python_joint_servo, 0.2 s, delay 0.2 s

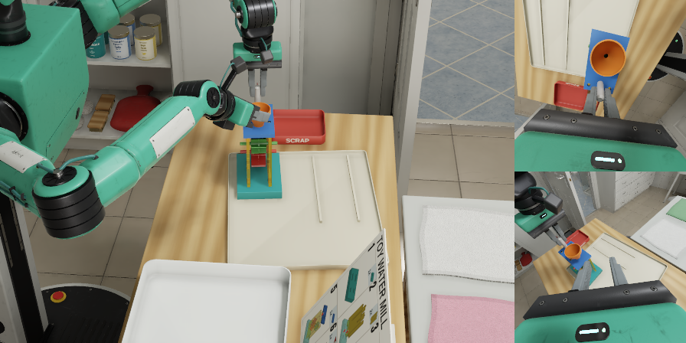R joints 108 41 -97 115 -96 36 -156, 588 2 1171, 41 71 -57, 87 -50 1, 36. L joints 112 46 -103 108 -75 89 -15, 548 213 1092, 0 0 -100, -97 -25 0, 13. Torso joints 642. Base. Camera 902 -1495 2187, -16 78 -61, 98 20 -1
right.servo_j([1.880, 0.707, -1.693, 2.005, -1.669, 0.622, -2.731])
right.gripper.move(0.036)
left.servo_j([1.956, 0.800, -1.796, 1.884, -1.304, 1.546, -0.267])
left.gripper.move(0.013)
torso.move(0.642)
base.move(0.000, 0.000, 0.000)

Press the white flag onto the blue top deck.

right.servo_j([1.879, 0.707, -1.693, 2.004, -1.668, 0.622, -2.732])
left.servo_j([1.947, 0.802, -1.799, 1.885, -1.313, 1.538, -0.269])
left.gripper.move(0.000)
